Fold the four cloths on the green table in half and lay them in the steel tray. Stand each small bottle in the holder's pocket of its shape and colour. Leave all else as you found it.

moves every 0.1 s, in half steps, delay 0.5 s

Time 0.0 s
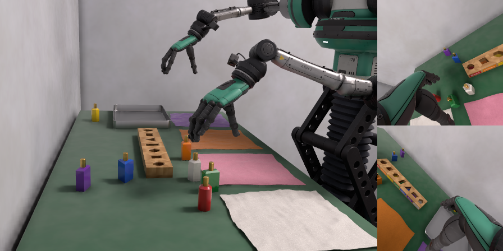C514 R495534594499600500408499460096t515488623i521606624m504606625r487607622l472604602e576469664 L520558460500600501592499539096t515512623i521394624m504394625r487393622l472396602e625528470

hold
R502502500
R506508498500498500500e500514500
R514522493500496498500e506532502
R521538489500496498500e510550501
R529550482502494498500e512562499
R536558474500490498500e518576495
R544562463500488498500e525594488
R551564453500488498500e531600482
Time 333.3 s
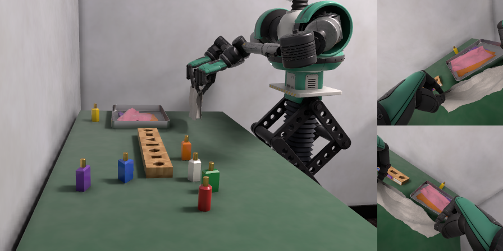C514 R507554643487598487403485481000t514535625i517546624m506545563r490543556l478542551e564524736 L516554594483598507597516518000t516458622i517444624m507455562r490457556l478458551e576509515

R481504546499500502500 L481506546
R480506544499500502500 L482506545501500504500
R481508541 L481506541
R480508537501500502500 L480506537499500502500
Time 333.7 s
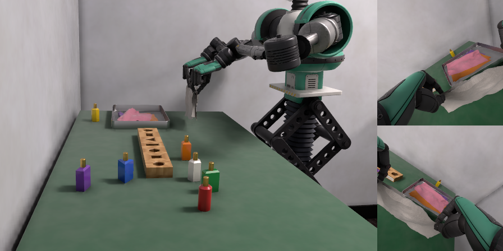C514 R503555652486598486403484481000t514535625i517546624m506545563r490543556l478542551e569518742 L513555603482598507597516518000t516458622i517444624m507455562r490457556l478458551e569511522

R480510529499500502500 L480508529499500502500e480500531
R477512522499500504500 L479514521
R476516510 L476516510501500504500
R477520501499500502500 L477520501499500504500
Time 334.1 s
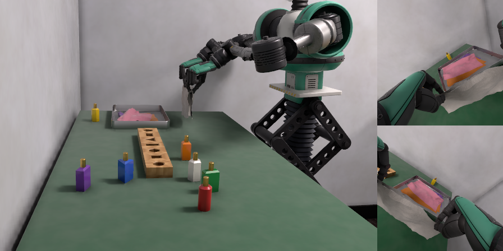C514 R499556662485598486403482482000t514535625i518546624m506545563r490543556l478542551e574509747 L508556613481598507597518518000t516458622i517444624m507455562r490457556l478458551e562513531

R476520497499502502500 L476520497
R475520495499502504500 L475520495499500504500
R473518494 L474518496
R473516494e483520486 L473516494
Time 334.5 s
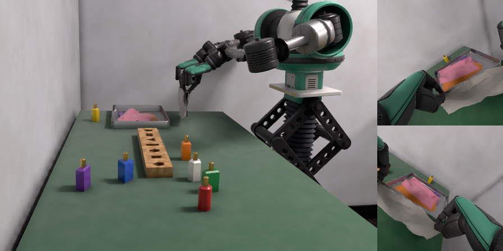C514 R494558668483597486404480482000t514535625i518546624m506545563r490543556l478542551e576505749 L504558619479598506596519518000t516458622i517444624m507455562r490457556l478458551e558514538

R471514494501500502500e483518486 L473514494
R471512494 L470512492501500502500
R471512494499500502500 L469510493
R469508493 L469508495499500502500
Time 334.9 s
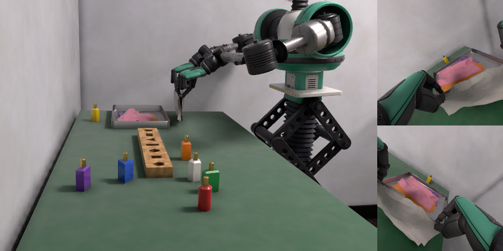C514 R489563668481597485404478482000t514535625i518546624m506545563r490543556l478542551e574511747 L498563619477597506596522518000t516458622i517443624m507455562r490457556l478458551e558516539

R469508493 L469508495
R469510495501500502500 L469510495e495496506
R469510495 L470510492501502502500e495494506
R469510493499500502500 L470510492
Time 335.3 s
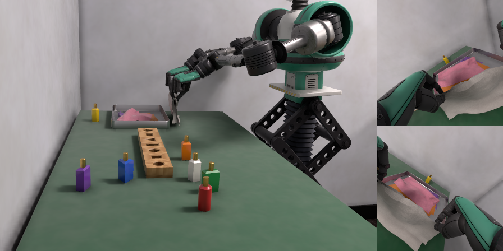C514 R483566667480597485404477482000t514535625i518546624m506545563r490543556l478542551e571516744 L492566618476597506596523518000t516458622i517443624m507455562r490457556l478458551e558517540

R470510492499500502500 L470510492501500502500
R471512494 L469512495
R469510495501500502500 L469512495499500502500
R469512495 L471512494499500502500
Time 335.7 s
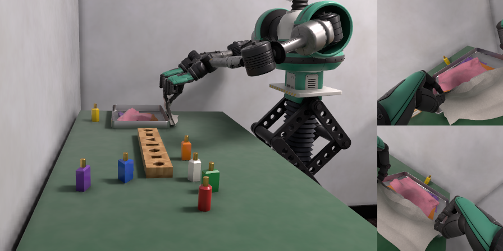C514 R476569666479597485405476482000t514535625i518546624m506545563r490543556l478542551e567520740 L485568617475597505595524518000t516458622i517443624m507455562r490457556l478458551e557517542

R469510493499500502500 L470510492
R471512494 L471510494501500502500
R471512494 L471512494
R471512494501500502500 L471514494499500502500
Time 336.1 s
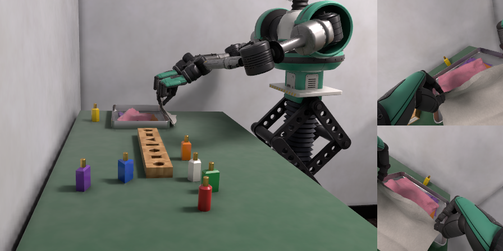C514 R469571664478596485405475482000t514535625i518546624m506545563r490543556l478542551e564524736 L478571615474596506595524518000t516458622i517443624m507455562r490457556l478458551e557517543

R471512494501500504500 L471512494e492498515
R471514494 L471512494501500502500e493498517
R470512492499502502500 L469512493501500502500e495500516
R469512495 L471512494
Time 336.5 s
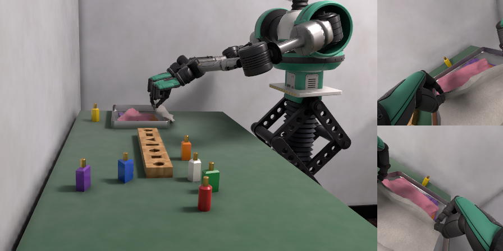C514 R463574663477596484405474482000t514535625i518546624m506545563r490543556l478542551e561527732 L472574614473596505595526518000t516458622i517443624m507455562r490457556l478458551e556518546

R471514494 L471514494
R469510495 L469512495
R469512495 L471512494
R471512494 L473512494
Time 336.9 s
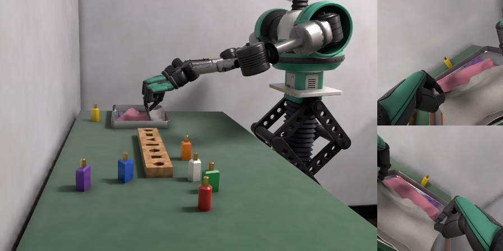C514 R456577662476596485405473482000t514535625i518546624m506545563r490543556l478542551e557529727 L465577613472596505595527518000t516458622i517443624m507455562r490457556l478458551e555518549

R477508494 L477508494
R484506496 L482506497
R491502499
hold
